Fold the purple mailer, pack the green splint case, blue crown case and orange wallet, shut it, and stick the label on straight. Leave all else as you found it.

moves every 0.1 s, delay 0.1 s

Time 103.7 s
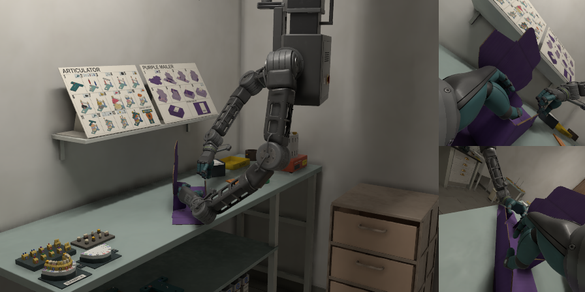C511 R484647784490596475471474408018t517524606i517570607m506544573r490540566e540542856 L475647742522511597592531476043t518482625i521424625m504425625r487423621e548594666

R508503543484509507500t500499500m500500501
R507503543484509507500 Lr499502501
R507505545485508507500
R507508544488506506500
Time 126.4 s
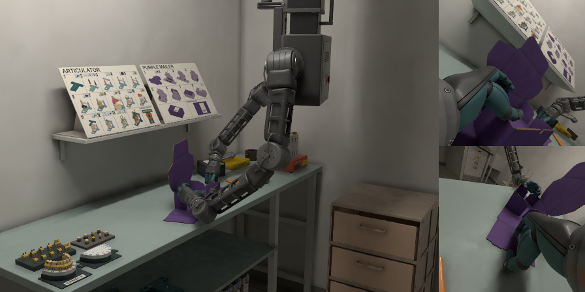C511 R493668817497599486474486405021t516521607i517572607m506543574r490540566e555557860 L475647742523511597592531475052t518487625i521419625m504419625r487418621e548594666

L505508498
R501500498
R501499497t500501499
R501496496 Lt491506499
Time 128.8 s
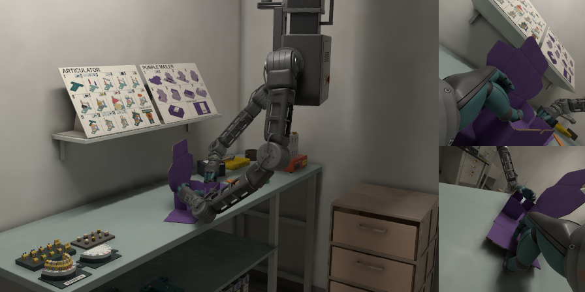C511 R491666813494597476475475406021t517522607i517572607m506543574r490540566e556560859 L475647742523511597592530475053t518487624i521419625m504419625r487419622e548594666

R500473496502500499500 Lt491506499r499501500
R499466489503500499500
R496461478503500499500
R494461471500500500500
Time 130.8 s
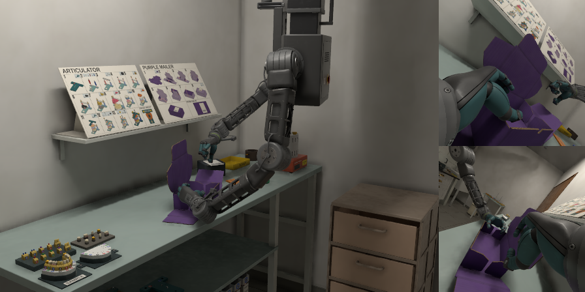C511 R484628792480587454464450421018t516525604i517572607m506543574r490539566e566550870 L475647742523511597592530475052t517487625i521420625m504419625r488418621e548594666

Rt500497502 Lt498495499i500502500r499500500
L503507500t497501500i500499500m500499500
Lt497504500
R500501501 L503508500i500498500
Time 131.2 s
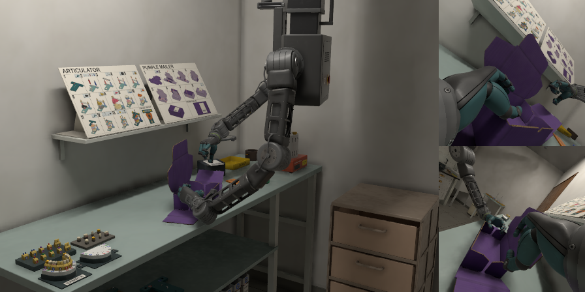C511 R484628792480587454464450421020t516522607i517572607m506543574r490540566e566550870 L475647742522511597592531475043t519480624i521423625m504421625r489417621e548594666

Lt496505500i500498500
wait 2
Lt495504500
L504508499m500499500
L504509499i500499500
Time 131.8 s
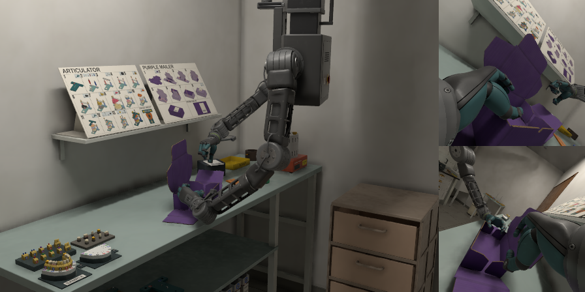C511 R484629792480587454464450421021t516522607i517572607m506543574r490540566e566551870 L475648742522511597592531475047t520482624i521420625m504420625r489417621e548594666

L504510499
L505510499
hold
hold
Ri500500501
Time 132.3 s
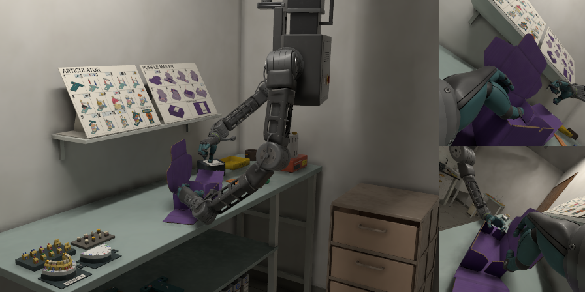C511 R484629792480587454464450421021t516522607i517572607m506543574r490540566e566551870 L475648742522512597592531475048t520483625i521420625m504419625r490417621e548594666

Rt501497505i500504507m499500506
Rt501488514i501515516m499503524
Rt501476517i503526516m499532546
Rt499472511i504525509m500558543
Rt500477503i506517501m501553526
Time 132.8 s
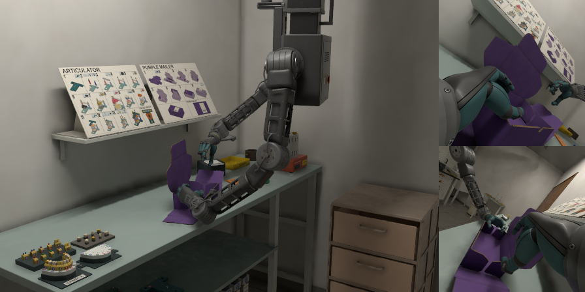C511 R484629792480587454464450421056t518505623i518594625m504557611r490540566e566551870 L475648742522512597592531475048t520483625i521420625m504419625r490417621e548594666

Rt498488499m502535506
Ri503503499m501514500
hold
R502500501t499503501i500496501m500497500
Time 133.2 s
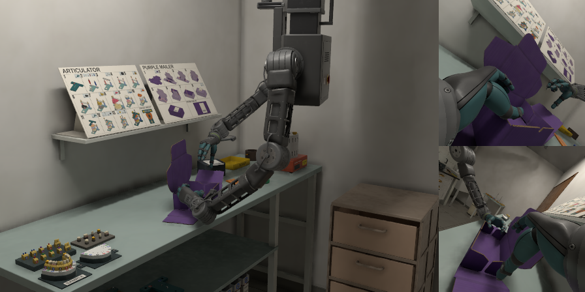C511 R484629792480587454464450421096t516488623i524605624m506605626r490540566e566551870 L475648742522512597592531475048t520483625i521420625m504419625r490417621e548594666

R505501509t499511501i500484501m500489499 L505510499
R508503519m500489500
R511505526t500512500i500488500m500489500
R512505527t500511500i500488500m500488500 L506510499
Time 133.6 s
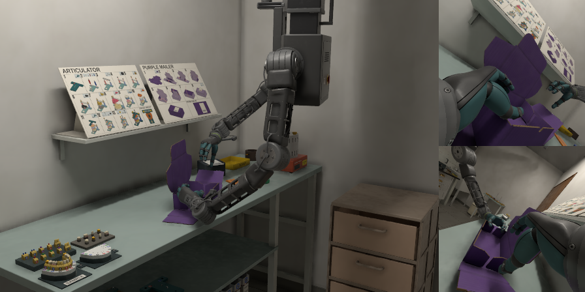C511 R486629797479587454464450421079t515498624i524590625m506595625r490540566e568550871 L475648742522512597592531475048t521483625i521420625m504419625r490417621e548594666

R512504527t500512500i500487500m500488500
R511504527501500499500t500513500m500488500
R511505526t500510500m500495500
R511506526t500503500m500495500
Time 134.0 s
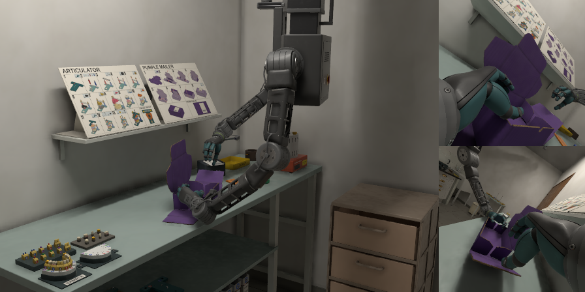C511 R490631808480587455464451421051t515513624i524577625m506580625r490540566e573549874 L475648742522512597592531475048t521483625i521420625m504419625r490417621e548594666

R510508525501499500500t500503500m500497500e504497503
R508511523501497500500t500504500i500497500m500496500
R506514520501496500500t500501500i500499500m500499500
R505517517501496499500t500501500
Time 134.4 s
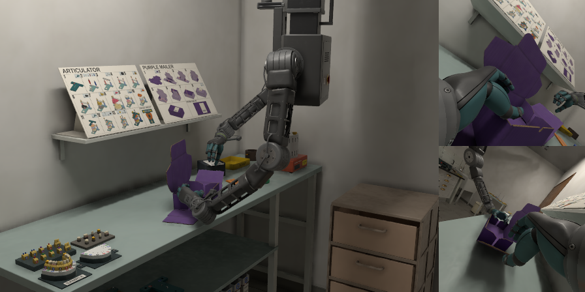C511 R493634818481587455466451419043t515517624i523575625m506576625r490540566e575548875 L475648742522512597592531475048t521483625i521420625m504419625r490417621e548594666

R503520513501495499500i500501500
R501522508500495499500i500501500 Lt494504500
R500523502499495500500
R499523497499495500500
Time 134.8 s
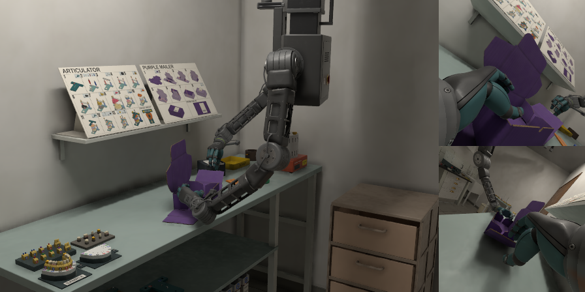C511 R493642822485588454471452417044t515517624i524576625m506577625r490540566e571551872 L475648742522512597592532475048t521483625i521420625m504419625r490417621e548594666

R498523493499495501500
R497522490498496501500
R496516484496497501500
R494510472493498501500
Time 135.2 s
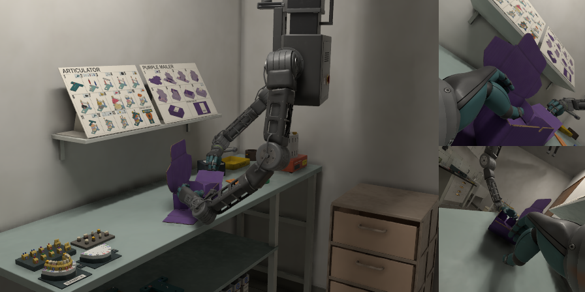C511 R492650821486586451477449417042t515517624i524576625m506572624r490540566e565558865 L475648742522512597592532475049t521483625i521420625m504419625r490417621e548594666

R492501462491499502500m500506502
R493493462491500502500
R493488465491500502500m500504501
R493488464491500502500
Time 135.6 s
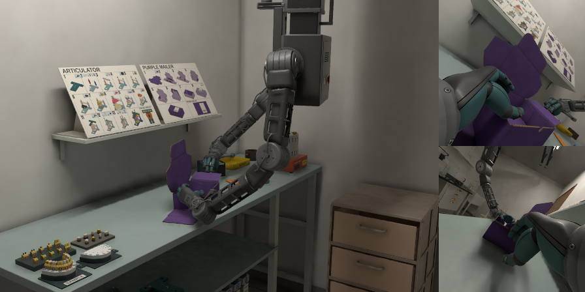C511 R489649808484579441479439424041t515518624i524576625m506572625r490540566e561564859 L475648742522512597592532475049t521483625i521420625m504419625r490417621e548594666

R492492460491500502500m500508501
R493495461493500502500
R495501461496499501500m501510503
R497506462m501505502
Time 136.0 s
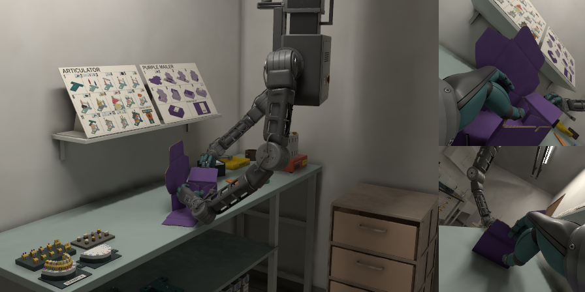C511 R485644798480571432481429432044t515518624i523576625m506577624r490540566e560567855 L474648741522512597592531475051t522486625i521420625m504419625r490415621e548594666

R495506469m500500501
R495506479503500499500m500499500
R497507483509500497500m500498500 L506510500
R499505487515500495500m500498500e492484511
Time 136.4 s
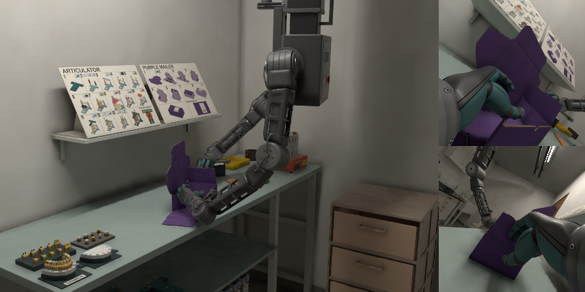C511 R482646784482571432482430431045t515517624i524576625m507580626r490540566e557570849 L475648741523512597592531475050t522484625i521420625m504419625r490416621e548594666

R500503492519500495500e490477516
R501504494520500494500m500498500
R501506494520500494500m499497500
R501507494520500494500
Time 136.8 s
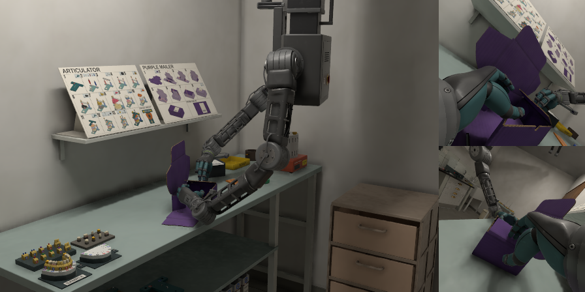C511 R481648781487587452477450416045t515517624i524576625m507579626r490540566e553563854 L475648741523512597592531475050t522484625i521420625m504419625r490416621e547594666

R502506497514500496500m499496500
R502503500507500498500
Rm500497500
Rm500496500
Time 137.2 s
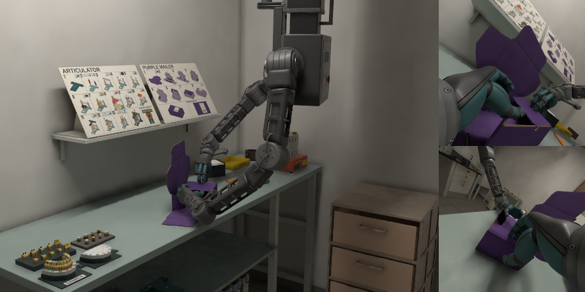C511 R481649780491594466476465410045t515518624i524576625m506578626r490540566e547556855 L475648741523512597592531475050t522484625i521420625m504419625r490416621e547594666

hold
Rm500496500 Lr499502501
L507509499t493504499i500499500m500499500
Lt493505499i500497500m500498500r498500500
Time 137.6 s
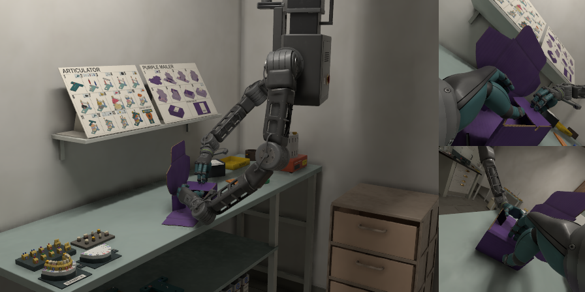C511 R481649780491594466476465410044t515517624i524576625m506576626r490540566e547555855 L475648741523512597592531475050t522484625i521420625m504419625r490416621e547594666

L508509499t493506499i500497500m500497500r497500500
Lt491507500
Lt490508500
Lt488508499
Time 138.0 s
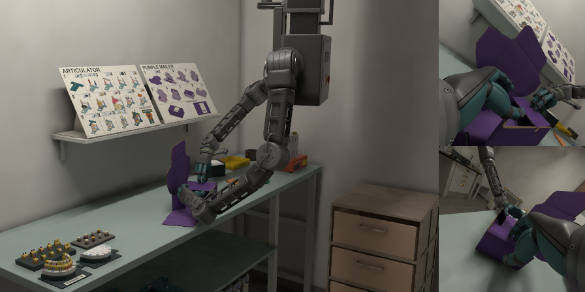C511 R481649780491594466476465410044t515517624i524576625m506576626r490540566e547555855 L475648741523512597592531475054t523486625i521417625m504416625r490414621e548594666

Lt487507499r497502501
Lt486507498r497503501
Lt484507498r497503501
R502502500500500500500 Lt483507498r496503500
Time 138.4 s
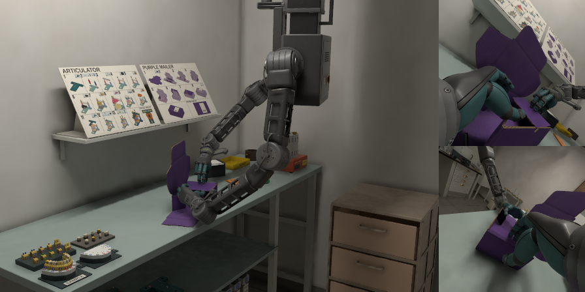C511 R481649780491594466476465410044t515517624i524576625m506576626r490540566e547555855 L475648742522511597592531475056t521488625i521417625m504416625r489414622e548594666

R501500499497498500500m500499499 Lt483508498r496503500
R501499497496497501500 Lt483508498
R500500493496498500500 L508510497t483508497r497503500
R500502490499500500500 L508510497t483508497
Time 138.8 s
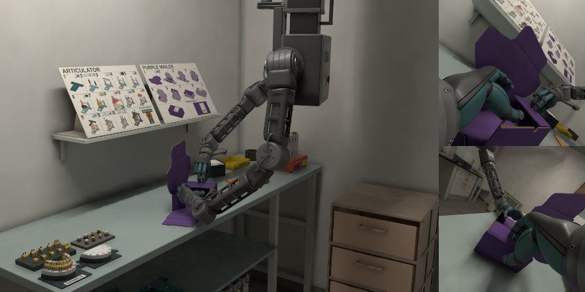C511 R481648779491592463479461410043t515517624i524576625m506575624r490540566e547557854 L475647742522511597592531475057t517489625i521417625m504416625r487415622e548594666

R500505488504500498500 Lt484508497
R501505490506500498500m499501501 Lt490508498r499501500
R501504494505500499500m499502502 L507510497t498498500i500503500m500502500r500500501
L508510497t501489500i499507500m500504500r501500500
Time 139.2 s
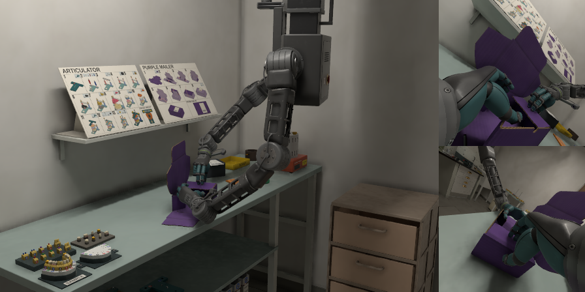C511 R480649776492594466478465409043t515517624i524576625m506575624r490540566e544556852 L475647742522511597592531475058t514490624i521417625m504416625r487416621e548594666

Rm500502501 Lt500482498i499511499m500506499
Lt498489498i500506499m500503499
Lt496499499i500499500m499500500
Rm501500500 L505508501t496507501i500495501m500497501
